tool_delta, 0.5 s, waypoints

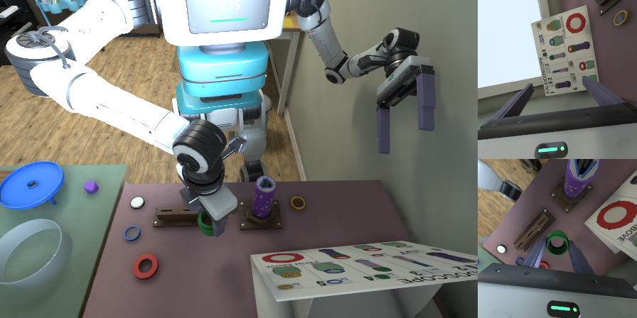R -49 517 256, 0 100 5, 63 4 -78, 56. L 370 366 382, -17 39 -91, 1 92 39, 128. Base. Camera 1386, 2 76 65, 100 -3 0

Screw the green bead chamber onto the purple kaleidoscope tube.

R584515432503505426491
